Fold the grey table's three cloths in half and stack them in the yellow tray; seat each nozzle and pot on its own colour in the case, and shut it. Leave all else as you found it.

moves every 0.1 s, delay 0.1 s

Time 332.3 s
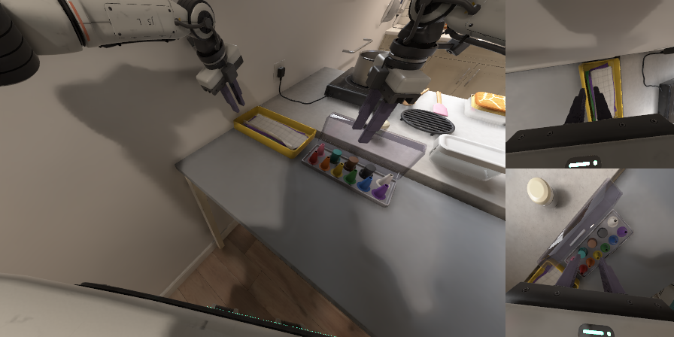C548 R573571344502600506485506401046e602515273 L486574386526590535559457568020e421509305 E510548

R506492501501515500500
R509494504501515500500
R512496508501516500500
R515498511501516500503
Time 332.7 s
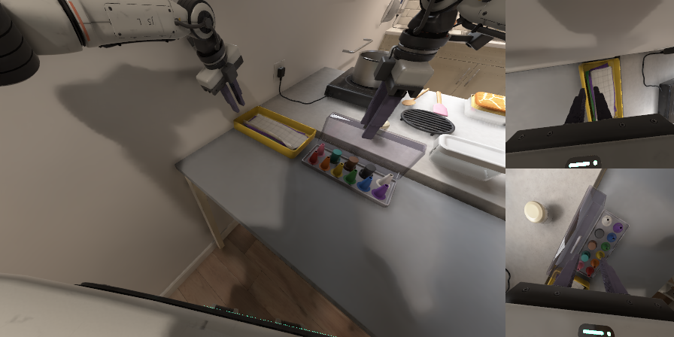C548 R577568346504600506462507408051e602514273 L486574386526590535559457568020e421509305 E510548

R518500513501515500500
R518501514501515500500
R516501514501514500500
R514501511501512500500
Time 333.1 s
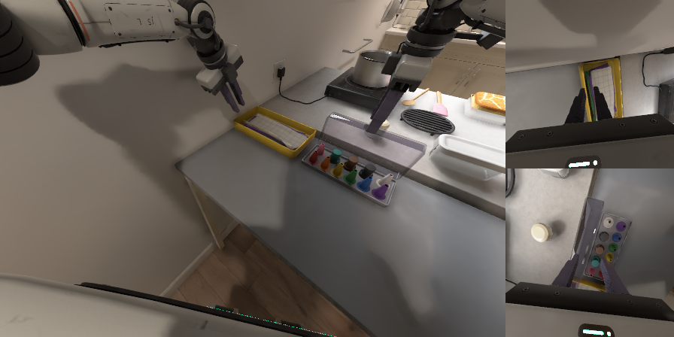C548 R584568351505600506442508419054e598514275 L486574386525590535559457568020e421509305 E510548

R510501508501508500500
R507500505501505500500
hold
R501500501500501499500
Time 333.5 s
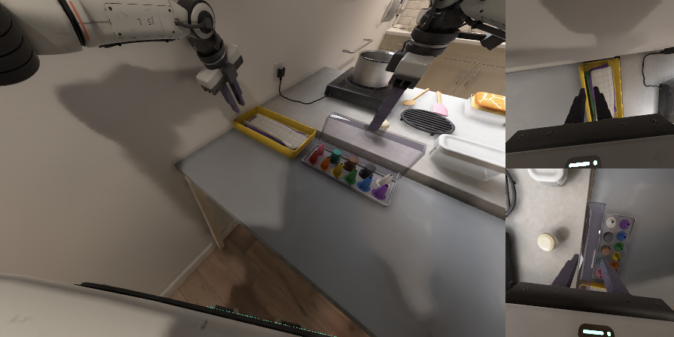C548 R587568354505600507435508424054e597515276 L486574386526590535559457568020e421509305 E510548

hold
hold
R500501500500500500503
R500502501
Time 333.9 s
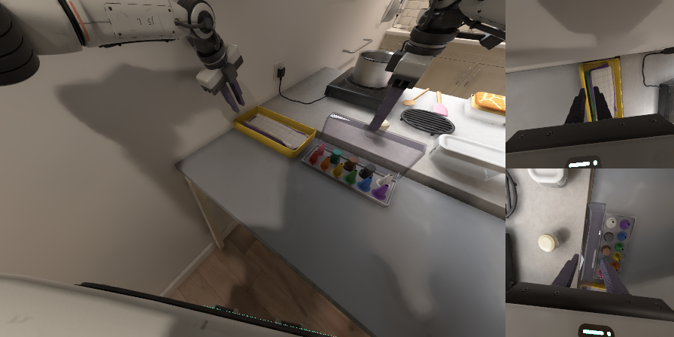C548 R587568354506600507435509425054e597515277 L486574386526590535559457568020e421509305 E510548

R501504502
R502506502
R502508502
R502510502
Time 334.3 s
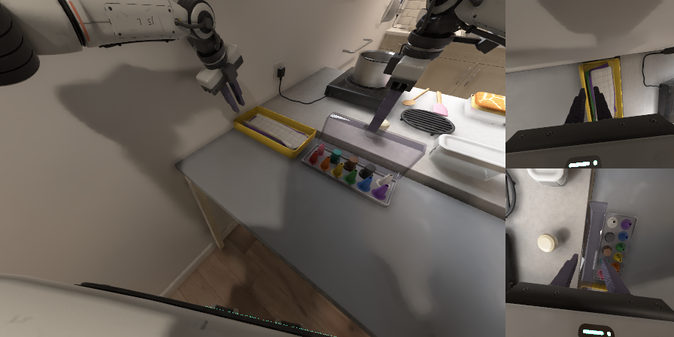C548 R588571355506600507435509425057e596516277 L486574386526590535559457568020e421509305 E510548

R501512501
R501514500
R500513500e502502500
R500510501
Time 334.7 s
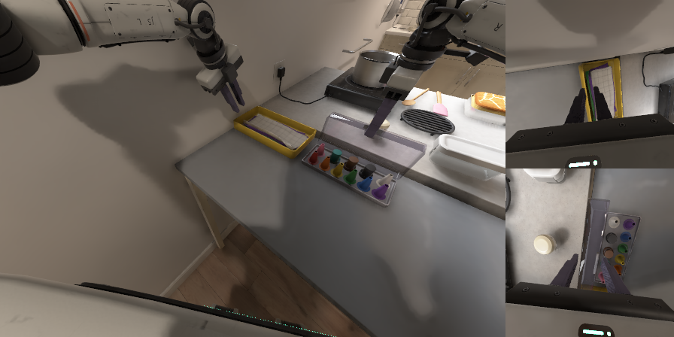C548 R588577355506600506435509425057e597518277 L486574386526590535559457568020e421509305 E510548

R499506500
R500504500
hold
R500501500
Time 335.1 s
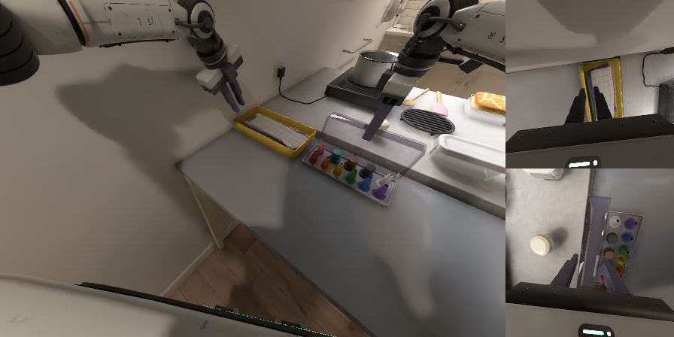C548 R588578355506600507435509425057e598518277 L486574386526590535559457568020e421509305 E510548

hold
hold
R500500499
R499499498501500499500
R497499497
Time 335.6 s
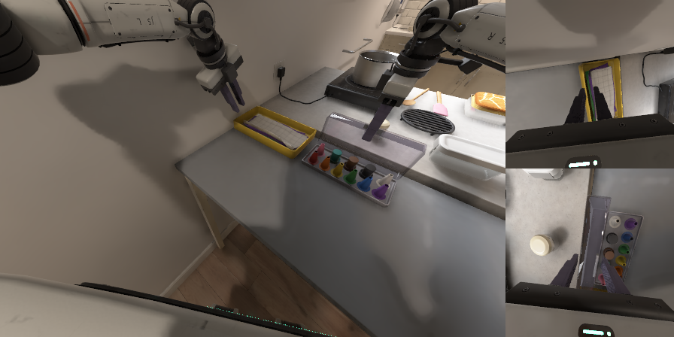C548 R588579355506600507435510425057e599518276 L486574386526590535559457568020e421509305 E510548

R496499495502500498503
R495499494503499498500
R494499493503499498500
R494500492502500498500
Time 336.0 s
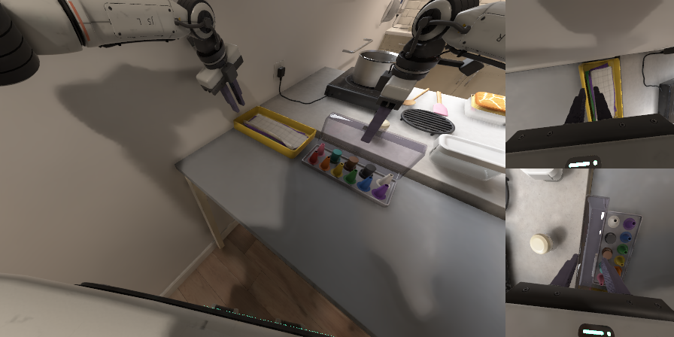C548 R586578352509599511436515425060e602517273 L486574386526590535559457568020e421509305 E510548

R494501492502500497500
R494501492503500497500
R494501493503500498500
R494502492503500498500
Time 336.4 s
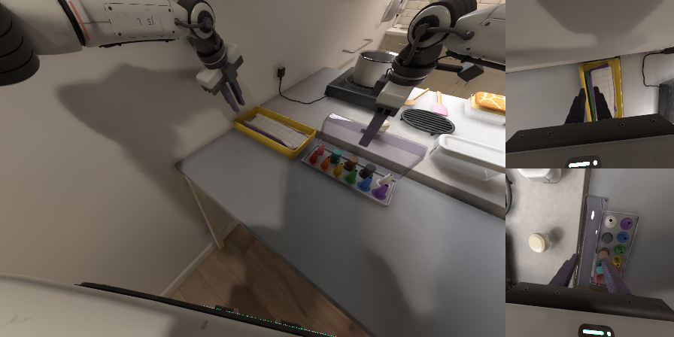C548 R583578349513598516436521426060e606516270 L486574386526590535559457568020e421509305 E510548

R493502492503500498503
R493502493502500498500
R494503493502500498500
R495503493503500498500
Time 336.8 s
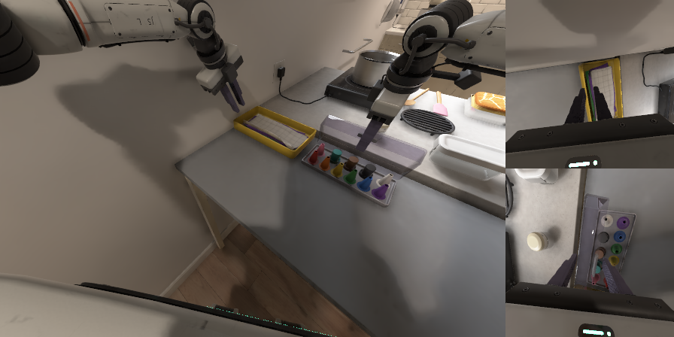C548 R580579346517596520437526427063e608515268 L486574386526590535559457568020e421509305 E510548

R494504493503500498500
R494504493502500497500
R494505493502500497500
R495505494503500498500
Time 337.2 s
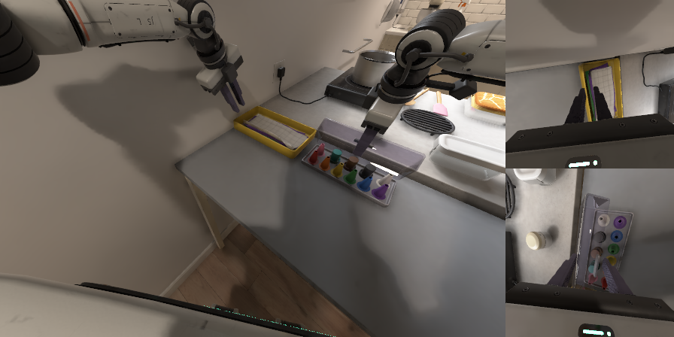C548 R578581343521595524438532428063e609515266 L486574386526590535559457568020e421509305 E510548

R495505494503500498503
R496505494502500498500
R496504496502500498500
R497503497
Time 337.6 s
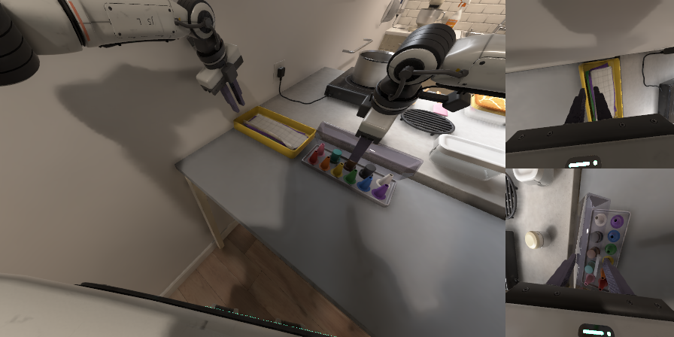C548 R576583340524593528439537430066e610515266 L486574386526590535559457568020e421509305 E510548

R498502498501500499500
hold
R500501500
hold
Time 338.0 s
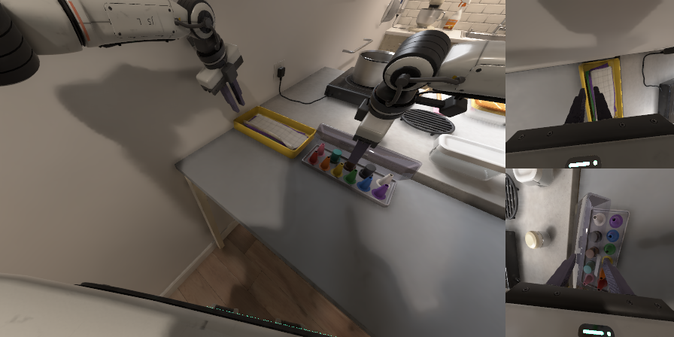C548 R576583340525592529440539430066e610515266 L486574386526590535559457568020e421509305 E510548

hold
R499501499
R499502498
R498504497501500499500
R497505497502500498500
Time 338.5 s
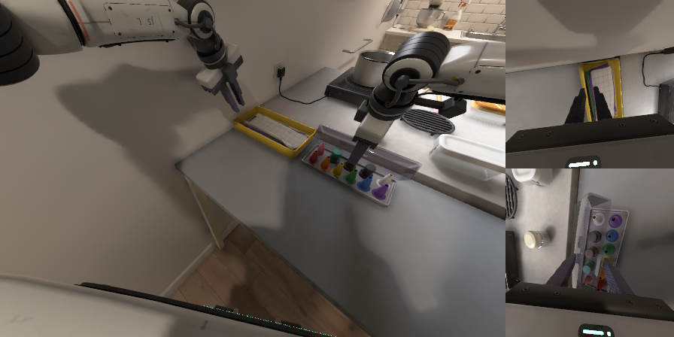C548 R575584339525592530440539430066e610515265 L486574386526590535559457568020e421509305 E510548

R496506496503500497500
R495507495503500497503
R495508495503500497500
R495508495503500497500
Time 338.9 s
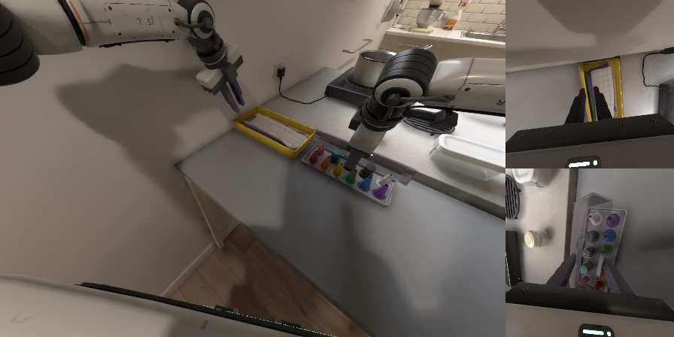C548 R573587337530589534442546432066e610515266 L486574386526590535559457568020e421509305 E510548

R496508495504500497500e498497501
R497508495504500496500e497497502
R496507495504500496500
R496507495504500496500
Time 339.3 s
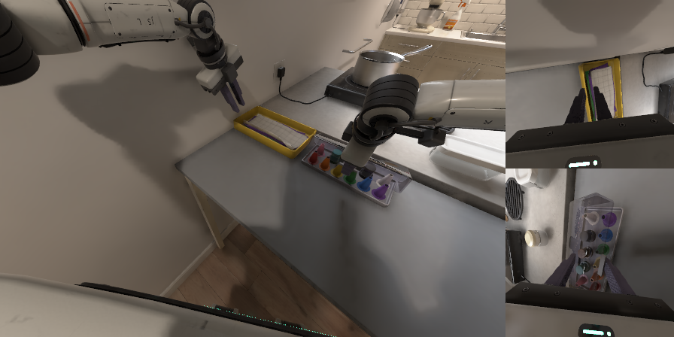C548 R571590335535585540445553436069e609515267 L486574386526590535559457568020e421509305 E510548

R496508495505500496500
R496508495505500496500
R496507496504500497500
R496506496502500498500
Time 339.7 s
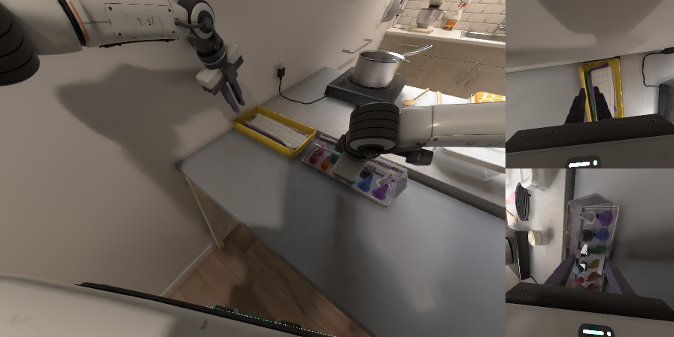C548 R570593333540579546448561440070e607516269 L486574386526590535559457568020e421509305 E510548

R497504497501500499500
R499503498501500499500
hold
R500501499500500500497
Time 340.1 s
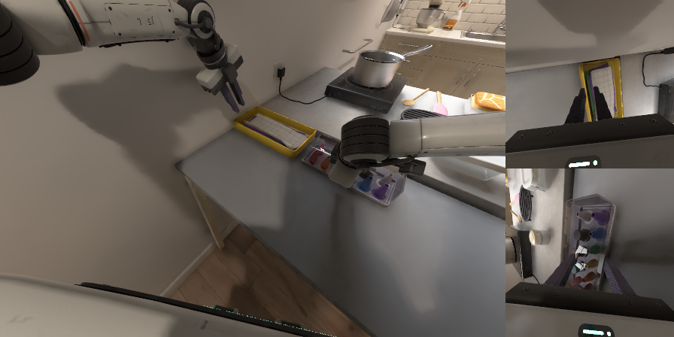C548 R569594332541577548450564441069e606517271 L486574386526590535559457568020e421509305 E510548

R500500500499500500496
R500500500499500500509
hold
hold
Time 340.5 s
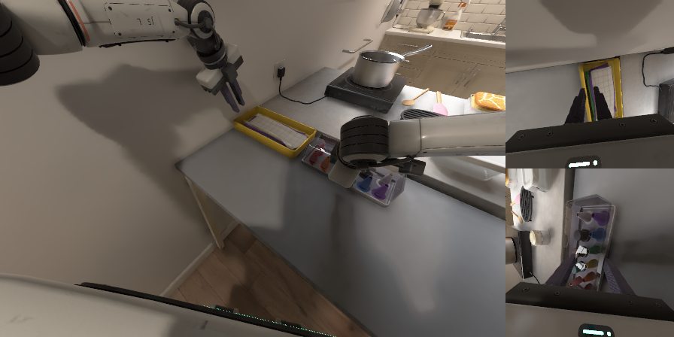C548 R569594332542577548450564442067e606517271 L486574386526590535559457568020e421509305 E510548

hold
hold
hold
R500500500500500500500
hold
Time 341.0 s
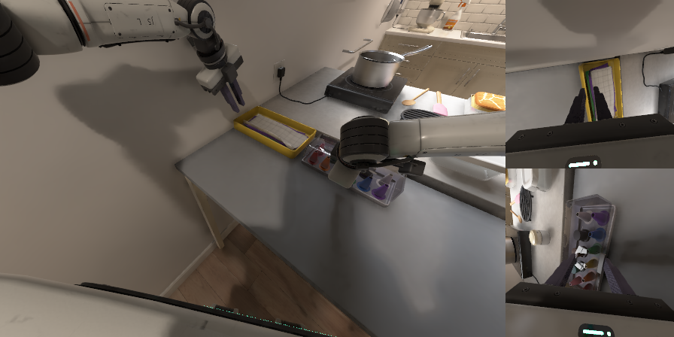C548 R569594332542577548450564441068e605517271 L486574386526590535559457568020e421509305 E510548

R499501499
R498502498
R498504497499500501500
R497504497
R497503497499500501500
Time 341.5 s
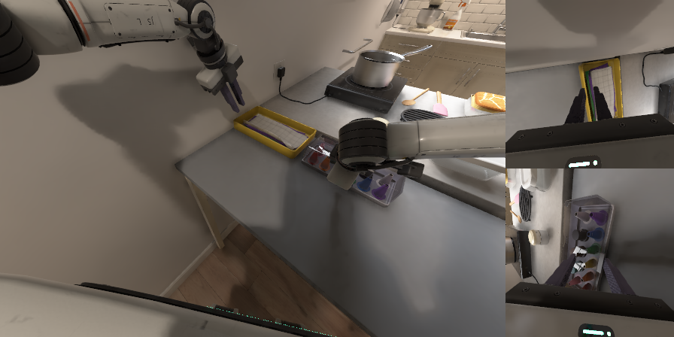C548 R568595331541578548449563441069e605517271 L486574386526590535559457568020e421509305 E510548

R497502496499500501500
R496502496499500501500
R496501495499500501500
R496501495
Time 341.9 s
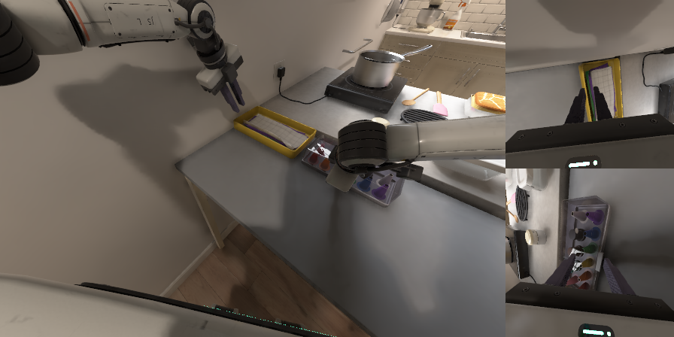C548 R567596330540579547449562441069e605517271 L486574386526590535559457568020e421509305 E510548

R496501495499500501500
R496501495
R496502495499500501500
R496502496
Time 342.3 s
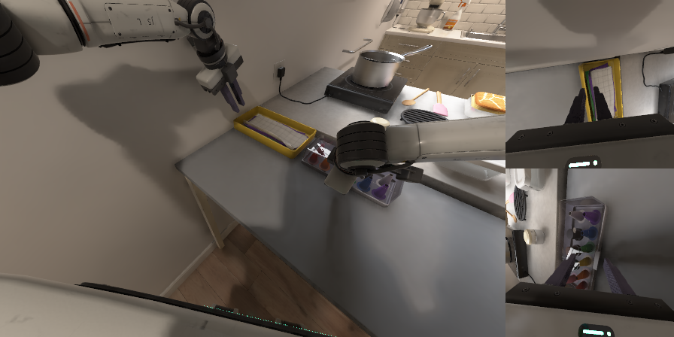C548 R565596328540579547448561440069e605517271 L486574386526590535559457568020e421509305 E510548

R497503497
R498504497
R498505498
R499505498498500501500
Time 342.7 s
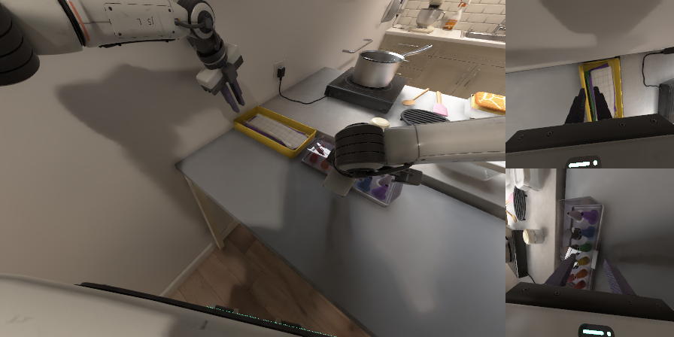C548 R565596327540579547448562440069e604517272 L486574386526590535559457568020e421509305 E510548

R499505499
hold
R499505499
hold
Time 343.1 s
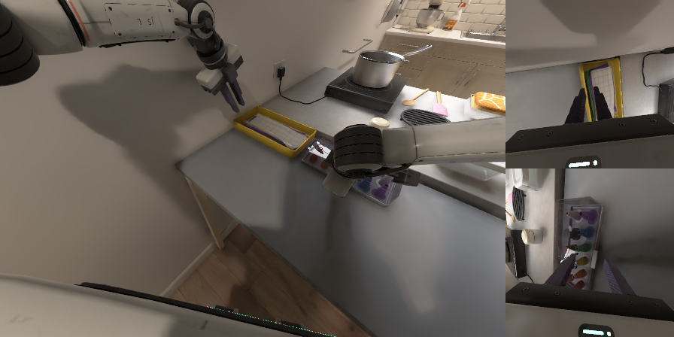C548 R564596327540579546448561440069e604518272 L486574386526590535559457568020e421509305 E510548

R500506499
hold
R500507499
R499508499
hold
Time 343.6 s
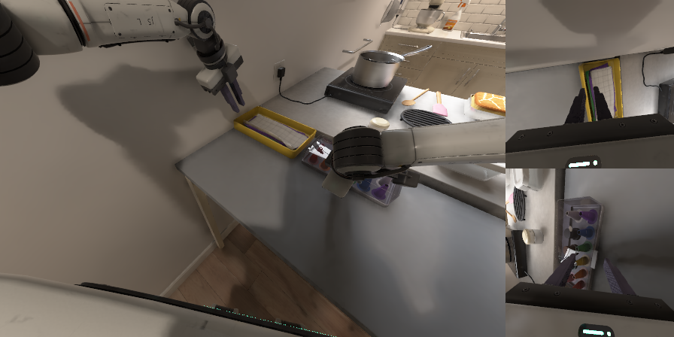C548 R565597327541578547448562441070e604518273 L486574386526590535559456568020e421509305 E510548

R500501501500500500500
R500501500499500501500
hold
hold
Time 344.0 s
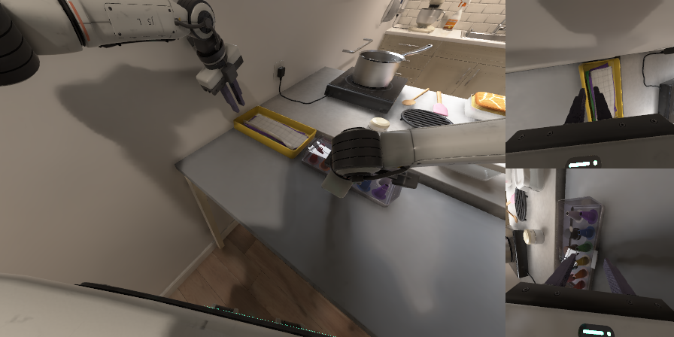C548 R565596327541578547448562441069e604518272 L486574386526590535559457568020e421509305 E510548

hold
hold
R499502499498499501500
R499503499
R499505499
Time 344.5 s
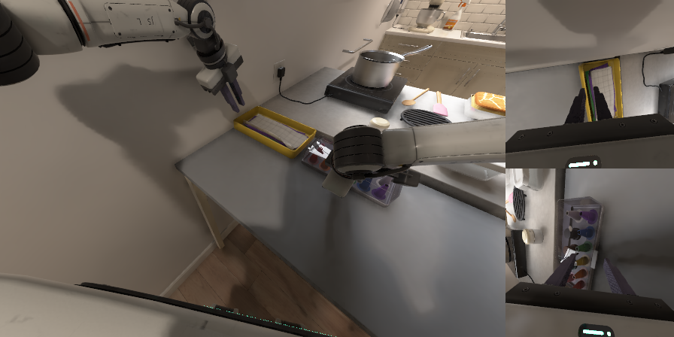C548 R564596327540579546449561440069e604518272 L486574386526590535559457568020e421509305 E510548

R499507499499500501500
hold
R499507499
hold
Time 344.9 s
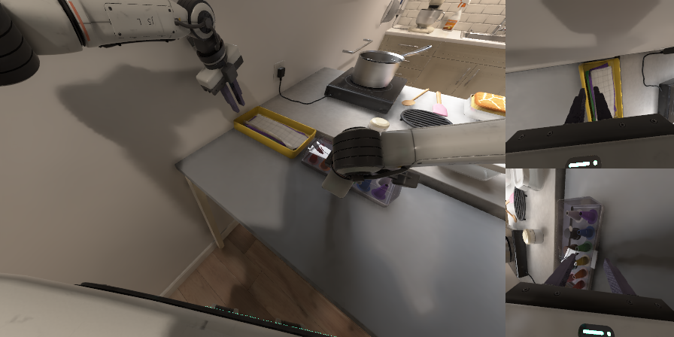C548 R565597327541578547449562441069e604518273 L486574386526590535559457568020e421509305 E510548

R499508499
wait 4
R499506499
R499503498
R499498498496500503500
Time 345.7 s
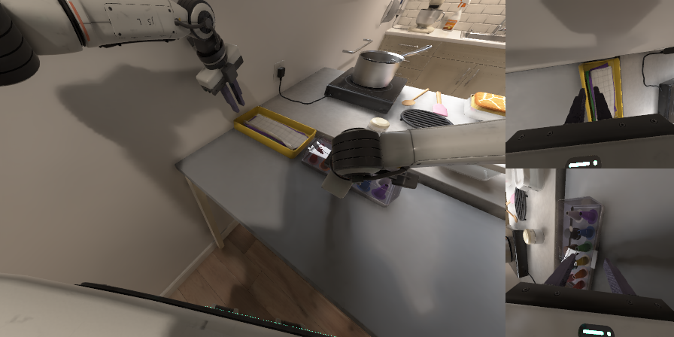C548 R564596327541578547449562441069e604518272 L486574386526590535559457568020e421509305 E510548

R499491497496500503503 L500500500500500500505
R500483497
R501478495499500501513 L500500500500500500519
R503476491499500501500
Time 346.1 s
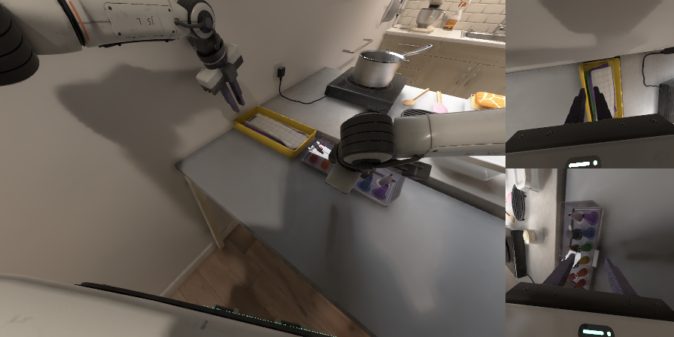C548 R564590325538581544447558439081e606515270 L486574386526590535559457568020e421509305 E510548

R505474487499500500511 L500500500500500500539
R506474484499500500500
R508475481499500501510 L500500500500500500518
R512477478498500502500
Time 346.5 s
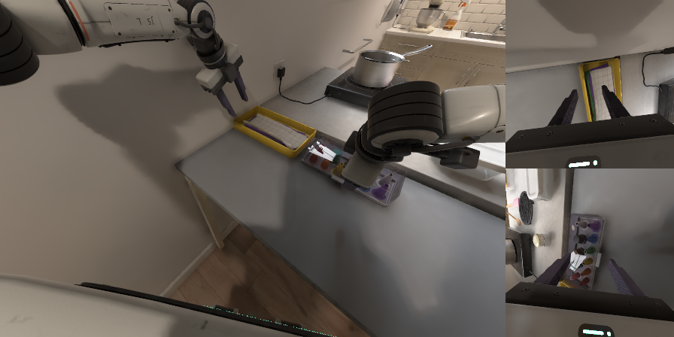C548 R567579318537582543447557438102e611510263 L486574386526590535559457568077e421509305 E510548

R515479475497500502509 L500500500500500500517
R517482473496500502500e520493469 L500500500
R519484471496500503508 L500500500500500500517
R520484470495501504500
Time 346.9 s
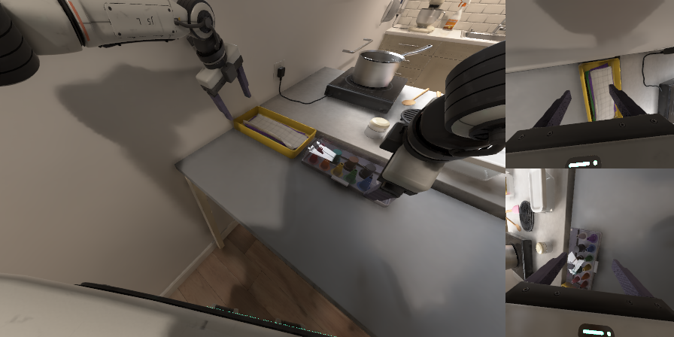C548 R574571306533586540445552435119e620508249 L486574386526590535559457568111e421509305 E510548

R521485470495501504507 L500500500500500500512
R518486473495500503500
R515488477496500502500 L500501500500500500505
R511492484497501502500
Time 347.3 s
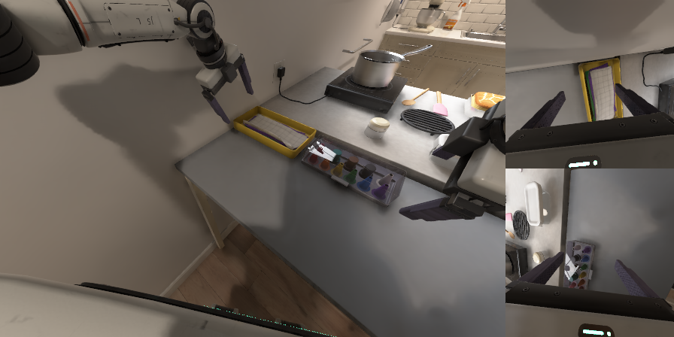C548 R582564295529590534442544432126e628512235 L486574386526590535559456568128e421509305 E510548

R507495491498501501500
R504498496 L500500500
hold
hold
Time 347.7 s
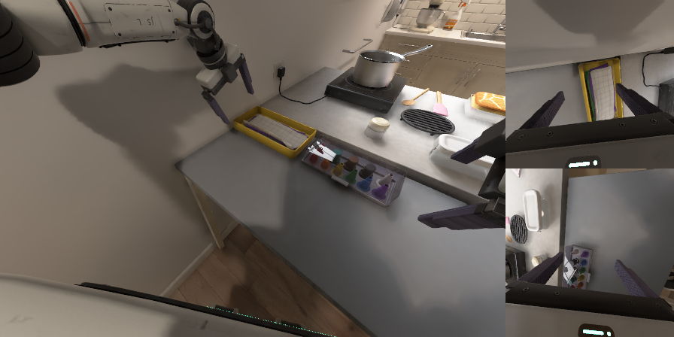C548 R584563292528590532441543431126e629513232 L486574386526590535559457568128e421509305 E510548

hold
hold
hold
hold
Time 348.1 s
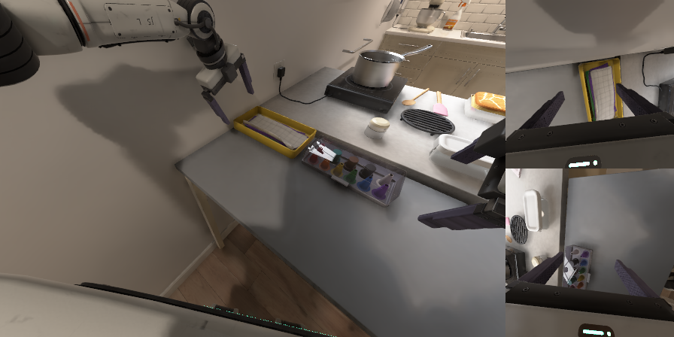C548 R584563292528590532441543431126e629513232 L486574386526590535559457568128e421509305 E510548

hold
hold
hold
hold
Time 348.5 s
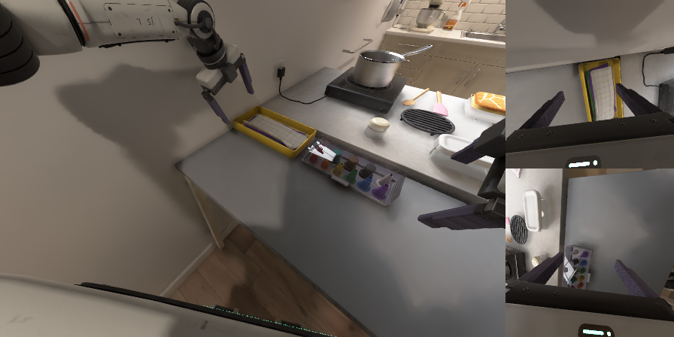C548 R584563292528590532441543431126e629513232 L486574386526590535559457568128e421509305 E510548

done
